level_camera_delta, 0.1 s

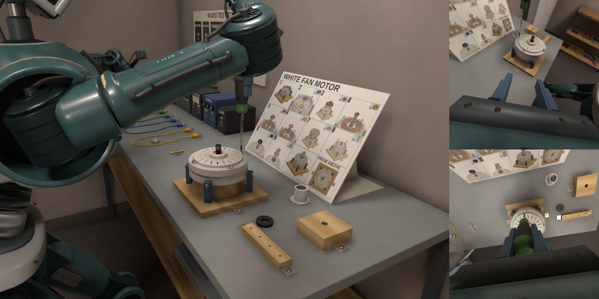R 45 167 836, 0 100 1, 51 1 -86, 29. L -207 242 978, 65 55 -52, -62 -1 -78, 48. Base. Camera 436, 0 36 93, 100 0 0

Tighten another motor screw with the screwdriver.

R499503501500465500473 L500500500 B500500500
